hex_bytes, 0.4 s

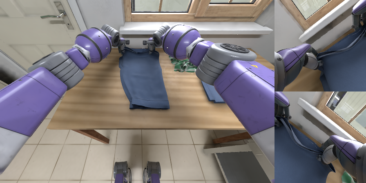R 93 371 608, -2 98 19, -8 -19 98, 0, tips 18 43 122, 23 59 126, 5 56 125, -12 51 122. L -101 373 609, 3 98 17, -7 18 -98, 0, tips 21 -55 120, 21 -70 125, 4 -43 123, -13 -54 122. Base. Head 0 54. Camera 1215, 0 81 58, 100 0 0

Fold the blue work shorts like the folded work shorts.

7F47FD80B800800800FFF800800800800800800800800800800800800800800800800800800FFF800800800800800800800800800800800800800800800800800
